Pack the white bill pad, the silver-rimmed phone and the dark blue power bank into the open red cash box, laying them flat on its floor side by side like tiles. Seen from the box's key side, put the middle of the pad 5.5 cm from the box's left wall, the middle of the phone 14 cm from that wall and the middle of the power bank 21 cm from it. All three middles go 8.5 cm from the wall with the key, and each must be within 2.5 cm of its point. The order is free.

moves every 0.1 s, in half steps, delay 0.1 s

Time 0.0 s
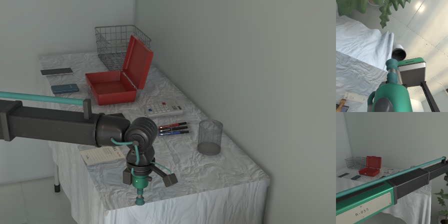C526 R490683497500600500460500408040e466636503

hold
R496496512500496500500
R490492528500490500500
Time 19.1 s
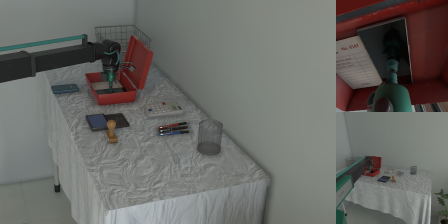C526 R447705723500600500535500406040e429655706

R500496500
R500492500
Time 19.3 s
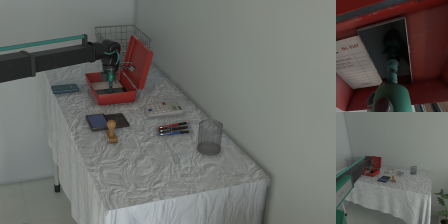C526 R447705723500600500535500406040e429655706

R500480500
R500466498
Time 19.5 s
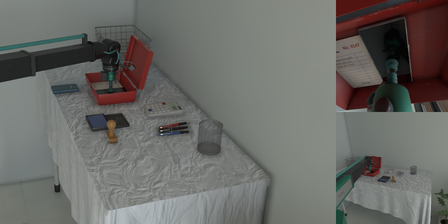C526 R447704723500600500535500406040e429655706

R498446498
R494428500
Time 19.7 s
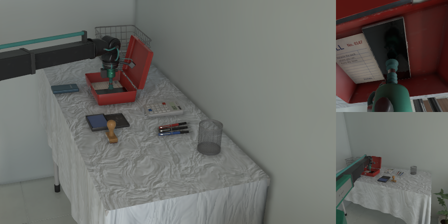C526 R447699723500600500535500406040e429652706

R476422504
R446426508
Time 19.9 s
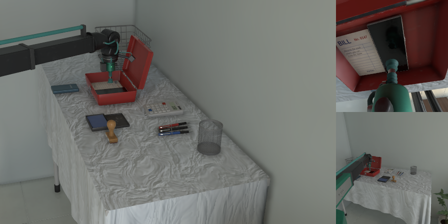C526 R446691723500600500535500406040e429645705

R420446509500498500500
R400470511
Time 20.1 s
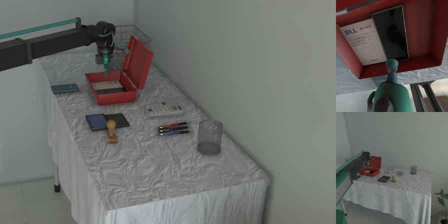C526 R440684724500600500535500406040e425638706

R394490513
R390498515
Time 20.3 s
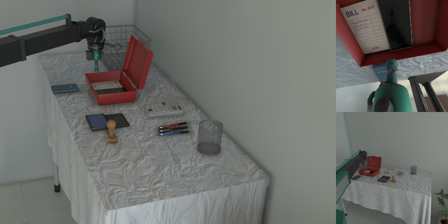C526 R429682725500600500536500407040e415635706

R394502513
R394510513
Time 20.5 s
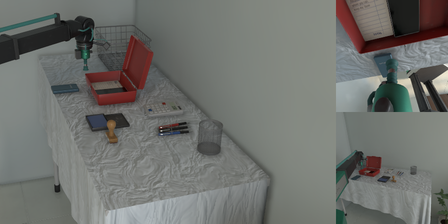C526 R418682727500600500536500407040e404635707

R402522511500498502500
R422538509
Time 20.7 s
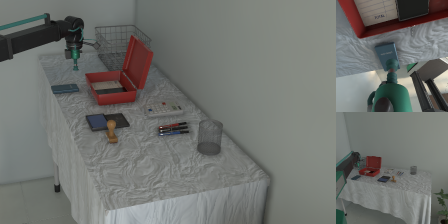C526 R407683728500600500536500407040e394636708

R450546508
R472548504
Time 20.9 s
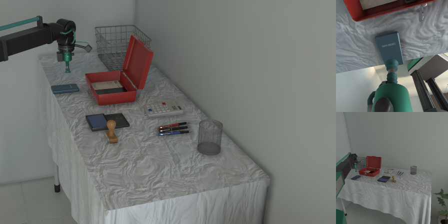C526 R400688729500600500537500407040e387639708

R486536502
R494526500
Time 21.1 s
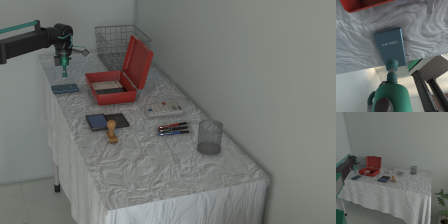C526 R397692729500600500537500407040e384643709

R498514500
R500506500
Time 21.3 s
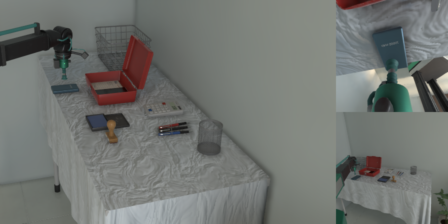C526 R397695729500600500537500407040e383646709

hold
hold
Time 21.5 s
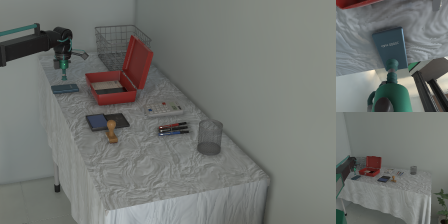C526 R397695729500600500537500407040e383647709

hold
R502518498500500500460
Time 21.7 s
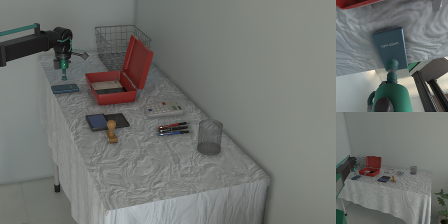C526 R397695729500600500537500407040e383647709

R502538496
R502542496
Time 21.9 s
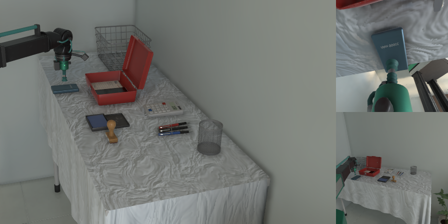C526 R397698729500600500537500407040e383648709

R500532498
R500522500
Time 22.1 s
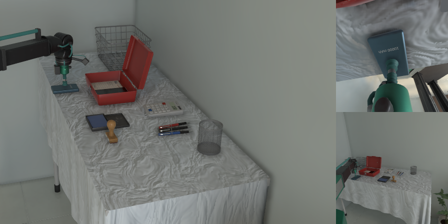C526 R397702729500600500537500407000e383652708

R500512500
R500504500
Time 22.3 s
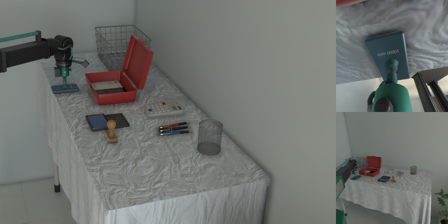C526 R397704729500600500537500407000e383654708

hold
hold
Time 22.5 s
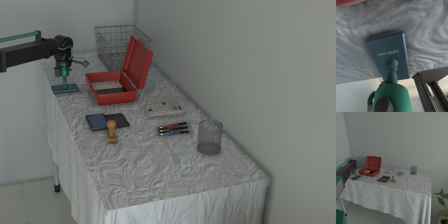C526 R397704729500600500537500407000e383654708

R500492500
R500476500
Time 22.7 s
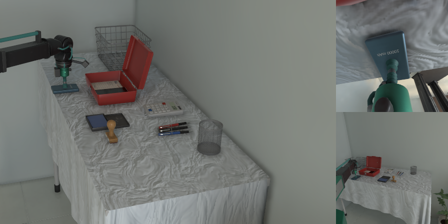C526 R397704729500600500537500407000e383654708

R500450500
R502430498
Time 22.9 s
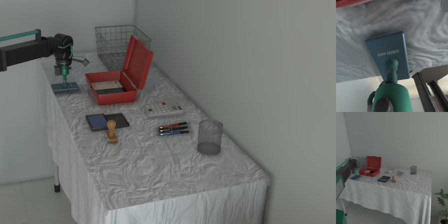C526 R397701729500600500537500407000e383653708

R510414496
R522408492
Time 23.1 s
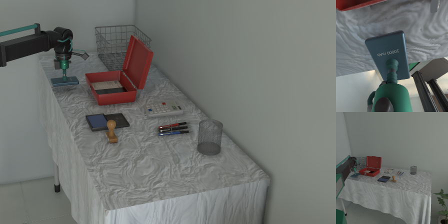C526 R397693729500600500537500407000e383647708

R548424484
R576450477
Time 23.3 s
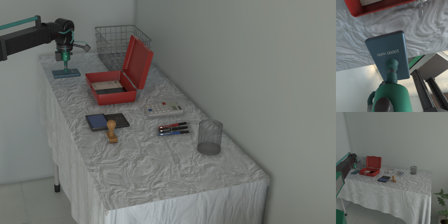C526 R400684728500600500537500407000e385638708

R594474471
R600490469
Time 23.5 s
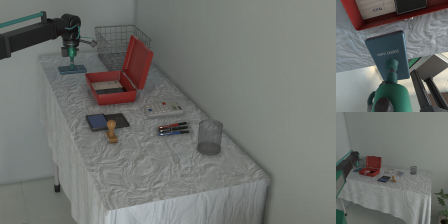C526 R409679725499600500537500407000e392633706

R598498469500502498500
R600500467
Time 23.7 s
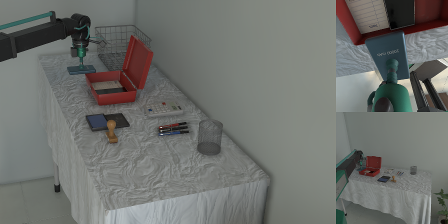C526 R419679722499600500537500407000e401632703

R598500467
R596500469
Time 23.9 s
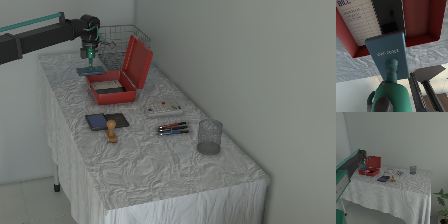C526 R430679719500600500536500407000e411632701

R588502473
R574504477
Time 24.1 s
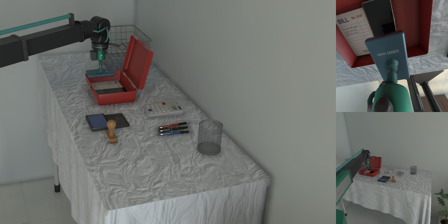C526 R440679716500600500536500407000e420632698

R556510480
R540514486
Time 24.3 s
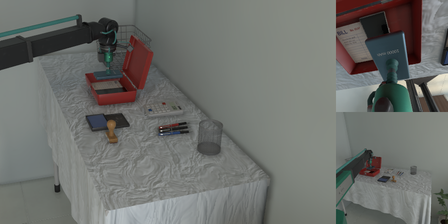C526 R447680713500600500536500407000e428633696

R524514492500502500500
R510510496
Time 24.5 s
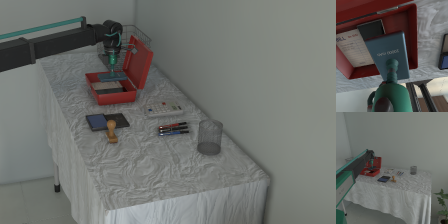C526 R451682712500600500536500407000e432634695

R502504500
R500500500
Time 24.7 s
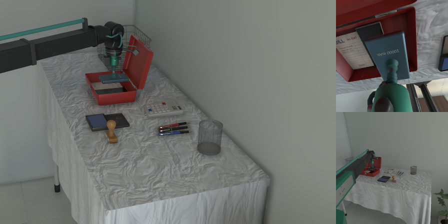C526 R452683712500600500535500406000e433636695

hold
hold
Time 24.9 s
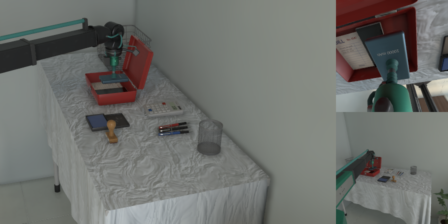C526 R452683712500600500535500406000e433636695

R504518488
R508538478500498500500
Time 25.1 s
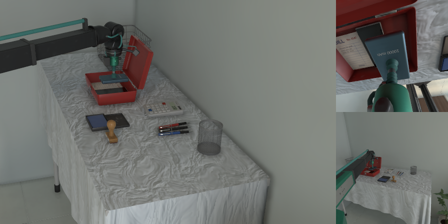C526 R452683712500600500535500406000e433636695

R510556474
R508562476
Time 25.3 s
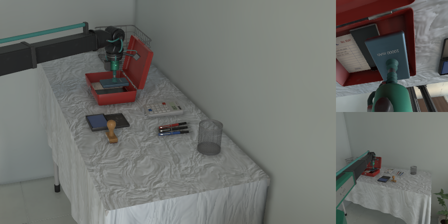C526 R453688709500600500536500407000e434639693

R504558486
R502548494
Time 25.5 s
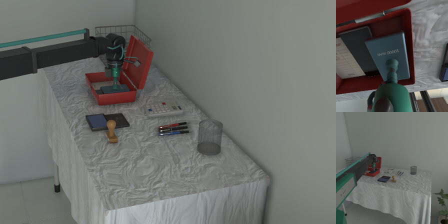C526 R454695707500600500536500407000e435645691

R500534500
R500522500
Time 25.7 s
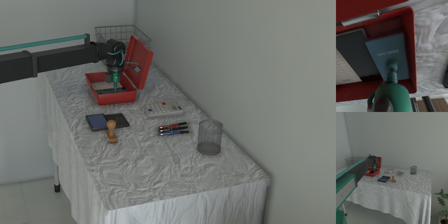C526 R454700707500600500536500407000e435650690

R500514500
R500510500
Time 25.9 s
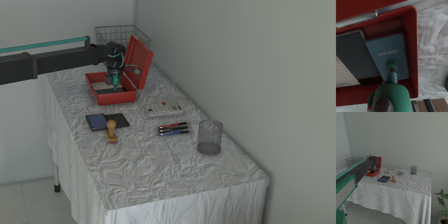C526 R454702707500600500536500407000e435652690

hold
hold
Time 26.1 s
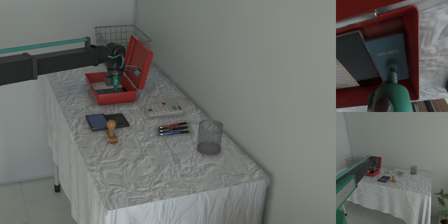C526 R454703707500600500536500407000e435653690

R500504500500500500530
hold
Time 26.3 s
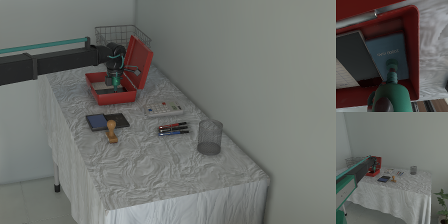C526 R454703707500600500536500407000e435653690

hold
hold
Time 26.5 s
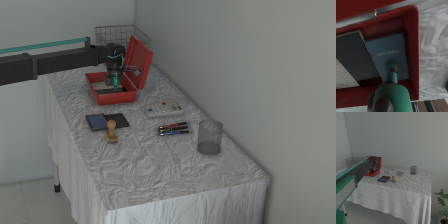C526 R454703707500600500536500407000e435653690

hold
hold
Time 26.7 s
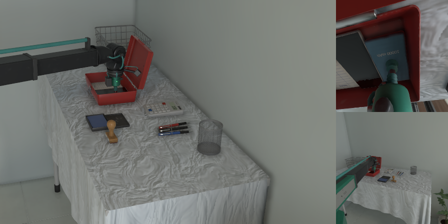C526 R454703707500600500536500407040e435654690

R500496500
R500492500
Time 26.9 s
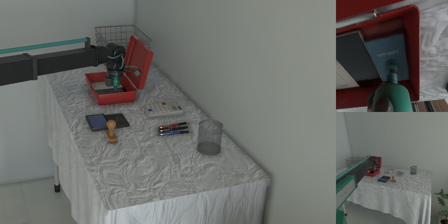C526 R454703707500600500536500407040e435654690

R498480500
R498464498
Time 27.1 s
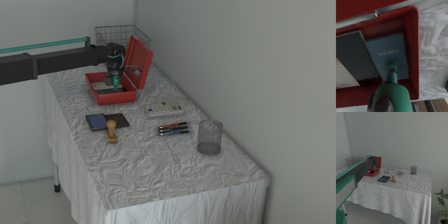C526 R454702707500600500536500407040e435653690

R498444498
R496426498
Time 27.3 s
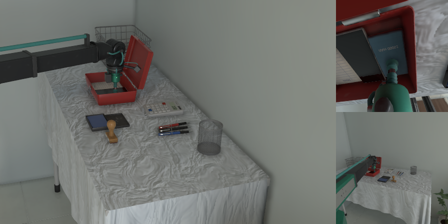C526 R454698707500600500536500407040e435650690

R486410496
R472400490
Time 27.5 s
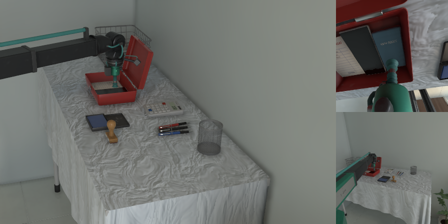C526 R453689706500600500536500407040e434643690

R464406486
R462420484
